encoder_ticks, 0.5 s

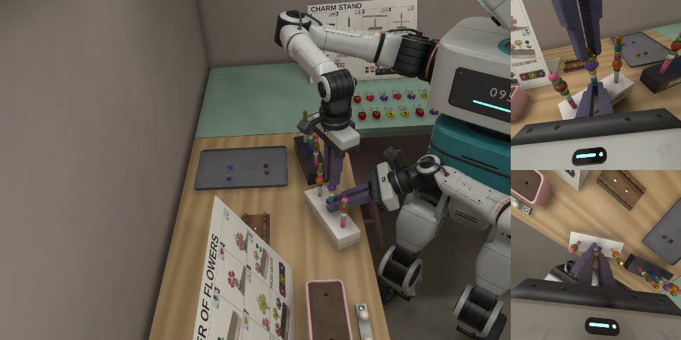R joints 116 63 -107 124 -77 89 -97, 367 -262 161, 0 0 -100, -40 -91 0, 12. L joints 71 -4 -108 105 4 -57 -96, 366 -261 65, 50 -72 -48, -83 -56 0, 11. Torso joints 334. Base. Camera 1020 138 864, -53 -54 -66, -66 75 -9
3366,2765,829,3455,1171,3057,939,12,2858,2004,814,3240,2097,1398,959,11,334,0,0,2048

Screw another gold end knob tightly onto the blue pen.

3392,2761,796,3455,1176,3043,1646,0,2857,2004,813,3239,2096,1398,960,5,335,0,0,2048
